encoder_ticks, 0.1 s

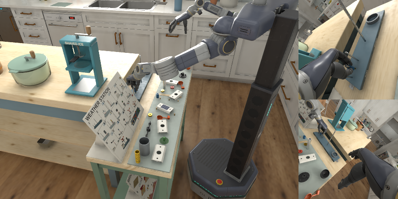R joints 41 74 -64 81 86 -68 -22, 584 -116 1118, 10 14 -99, 57 80 17, 96, tips 15 -12 123, 21 106 124, 4 106 125, -13 107 122, -28 104 102. L joints 62 75 -114 73 71 -25 12, 569 352 869, 3 3 -100, -98 20 -2, 6, tips 15 -36 124, 23 -57 125, 6 -57 125, -10 -43 56, -22 -42 51. Torso joints 657. Base. Camera -356 1167 1705, 56 -57 -61, -73 -69 -2
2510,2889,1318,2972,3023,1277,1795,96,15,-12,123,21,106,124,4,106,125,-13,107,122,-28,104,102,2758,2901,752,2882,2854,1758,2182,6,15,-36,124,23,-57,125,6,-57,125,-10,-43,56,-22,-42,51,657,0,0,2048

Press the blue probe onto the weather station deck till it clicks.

2510,2889,1317,2971,3024,1277,1795,96,15,-12,123,21,106,124,4,106,125,-13,107,122,-28,104,102,2758,2901,752,2881,2855,1759,2181,0,18,-50,120,21,-47,121,6,-52,123,-10,-43,56,-21,-41,51,657,0,0,2048
